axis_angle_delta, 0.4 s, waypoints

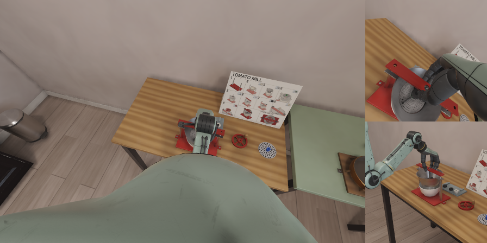R 528 17 205, 0 1 -100, 100 -2 0, 27, tips 20 31 149, 27 77 150, 5 77 150, -17 76 145. Camera 97 15 941, 51 11 -85, 22 -98 0

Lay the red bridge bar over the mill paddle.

position: 0.0 0.0 -0.4; rotation: -0.29 -0.95 0.13 0.1; gripper: 1.2; thumb: 0.0 2.0 -0.5; index: 0.0 -1.2 -0.4; middle: 0.0 -0.4 -0.2; ring: 0.0 -0.3 0.0
